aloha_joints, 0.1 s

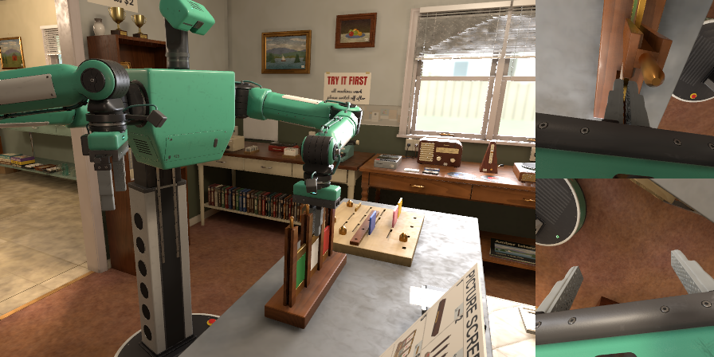R joints 102 81 -91 123 -83 98 -12, 436 -412 320, 0 0 -100, 82 -58 0, 110. L joints 82 21 -93 91 83 -84 -3, 591 27 161, -1 -1 -100, -96 -29 1, 5. Torso joints 723. Base. Camera 1106 -704 527, -66 71 -25, 73 68 1
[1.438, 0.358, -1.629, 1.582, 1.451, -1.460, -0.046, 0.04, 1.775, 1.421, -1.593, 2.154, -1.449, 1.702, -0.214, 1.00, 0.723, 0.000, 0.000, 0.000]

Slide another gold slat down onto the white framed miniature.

[1.436, 0.357, -1.629, 1.580, 1.449, -1.460, -0.046, 0.17, 1.775, 1.421, -1.594, 2.154, -1.449, 1.701, -0.214, 1.00, 0.724, 0.000, 0.000, 0.000]
